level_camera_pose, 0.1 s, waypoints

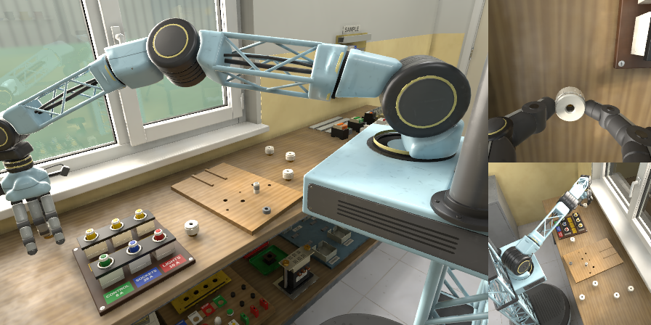R -584 470 676, 0 100 0, 58 0 -82, 34, tips 0 -30 176, 30 112 167, 0 28 178, -30 112 167. Camera 544, -2 41 91, 100 5 0
R354617419500600500558500418034t500500500i500500500m500500500r500500500

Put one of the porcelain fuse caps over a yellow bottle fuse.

R357607418501600499566499425020t500511496i500492505m500482494r500492505
